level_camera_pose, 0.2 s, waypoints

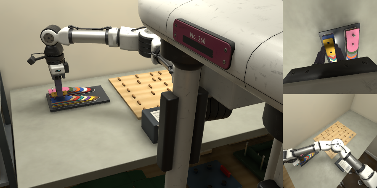R -316 549 1096, 1 100 -1, -37 1 93, 29. Base. Camera 620, 0 45 89, 100 -1 0
R421637524501600499463501593029 B500500500

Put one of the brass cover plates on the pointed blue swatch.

R420637524501600500463501593020
